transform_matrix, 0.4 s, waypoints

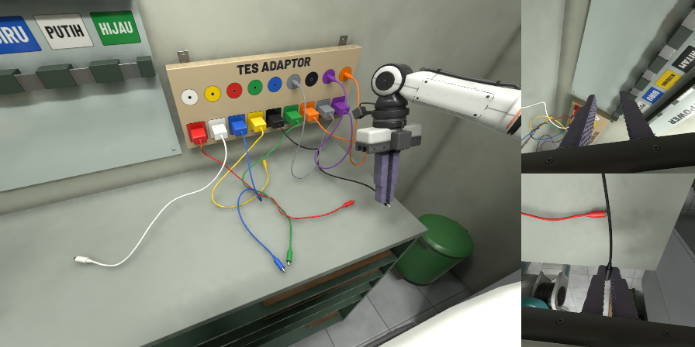R 363 -437 95, -43 6 -90, -13 -99 0, 10. L 487 360 246, 86 -50 -12, 37 45 81, 40. Base. Head -22 43. Camera 147 -31 500, 68 -27 -68, -38 -93 0
right matrix: 0.893 -0.125 -0.432 0.363 -0.112 -0.992 0.056 -0.437 -0.436 -0.001 -0.900 0.095; gripper: 0.010
left matrix: 0.351 0.374 0.858 0.487 0.740 0.451 -0.499 0.360 -0.574 0.810 -0.119 0.246; gripper: 0.040
base: 0.000 0.000 0.000
head: -0.385 0.752

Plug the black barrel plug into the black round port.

right matrix: 0.736 -0.577 -0.354 0.400 -0.519 -0.817 0.252 -0.428 -0.435 -0.002 -0.901 0.141; gripper: 0.000
left matrix: 0.351 0.375 0.858 0.488 0.740 0.451 -0.499 0.360 -0.574 0.810 -0.119 0.246
head: -0.384 0.752
